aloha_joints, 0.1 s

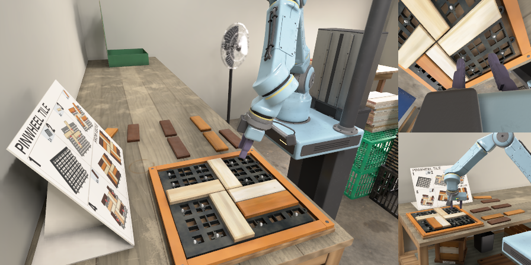R joints -35 37 15 100 -51 52 84, 483 345 966, 27 -12 -95, -41 -91 0, 40. Torso joints 539. Base. Camera 777 847 1304, -29 -85 -44, -95 32 0
[-0.606, 0.643, 0.255, 1.745, -0.888, 0.900, 1.468, 0.55, 0.539, 0.000, 0.000, 0.000]

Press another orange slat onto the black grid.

[-0.527, 0.576, 0.229, 1.871, -0.883, 0.863, 1.588, 0.78, 0.539, 0.000, 0.000, 0.000]
